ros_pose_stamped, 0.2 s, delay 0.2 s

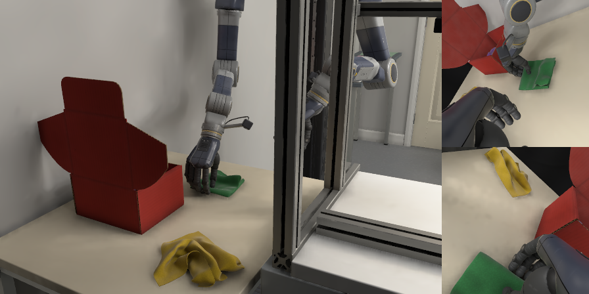R 490 -63 16, -4 0 -100, 100 7 -4, 23, tips 15 27 124, 21 66 125, 4 65 125, -12 64 122, -28 66 109. L 366 136 131, 0 0 -100, -67 74 0, 40, tips 15 -19 124, 21 -74 125, 4 -74 126, -12 -75 122, -28 -76 109. Base. Camera 1452 559 549, -81 -49 -34, -51 86 -3
right_pose: {position: {x: 0.4901, y: -0.0634, z: 0.0163}, orientation: {x: -0.682, y: -0.731, z: 0.012, w: 0.015}}
right_gripper: {position: 0.0230}
right_thumb: {thumb_x: 0.0150, thumb_y: 0.0274, thumb_z: 0.1242}
right_index: {index_x: 0.0211, index_y: 0.0658, index_z: 0.1251}
right_middle: {middle_x: 0.0040, middle_y: 0.0650, middle_z: 0.1253}
right_ring: {ring_x: -0.0125, ring_y: 0.0640, ring_z: 0.1220}
right_little: {little_x: -0.0275, little_y: 0.0659, little_z: 0.1090}
left_pose: {position: {x: 0.3656, y: 0.1364, z: 0.1312}, orientation: {x: 0.362, y: -0.932, z: 0.001, w: 0.001}}
left_gripper: {position: 0.0400}
left_thumb: {thumb_x: 0.0146, thumb_y: -0.0191, thumb_z: 0.1241}
left_index: {index_x: 0.0211, index_y: -0.0741, index_z: 0.1253}
left_middle: {middle_x: 0.0039, middle_y: -0.0742, middle_z: 0.1255}
left_ring: {ring_x: -0.0124, ring_y: -0.0747, ring_z: 0.1218}
left_little: {little_x: -0.0278, little_y: -0.0764, little_z: 0.1095}
base: {forward: 0.0000, left: 0.0000, turn_left: 0.000}

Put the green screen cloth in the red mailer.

right_pose: {position: {x: 0.4951, y: -0.0629, z: 0.0158}, orientation: {x: -0.682, y: -0.731, z: 0.016, w: 0.018}}
right_gripper: {position: 0.0110}
right_thumb: {thumb_x: 0.0150, thumb_y: 0.0340, thumb_z: 0.1243}
right_index: {index_x: 0.0210, index_y: 0.0594, index_z: 0.1252}
right_middle: {middle_x: 0.0040, middle_y: 0.0576, middle_z: 0.1254}
right_ring: {ring_x: -0.0125, ring_y: 0.0583, ring_z: 0.1220}
right_little: {little_x: -0.0276, little_y: 0.0602, little_z: 0.1091}
left_pose: {position: {x: 0.3658, y: 0.1364, z: 0.1312}, orientation: {x: 0.362, y: -0.932, z: 0.001, w: 0.001}}
left_gripper: {position: 0.0399}
left_thumb: {thumb_x: 0.0147, thumb_y: -0.0196, thumb_z: 0.1241}
left_index: {index_x: 0.0211, index_y: -0.0735, index_z: 0.1253}
left_middle: {middle_x: 0.0039, middle_y: -0.0736, middle_z: 0.1254}
left_ring: {ring_x: -0.0124, ring_y: -0.0741, ring_z: 0.1217}
left_little: {little_x: -0.0277, little_y: -0.0759, little_z: 0.1095}
base: {forward: -0.0002, left: 0.0000, turn_left: 0.000}
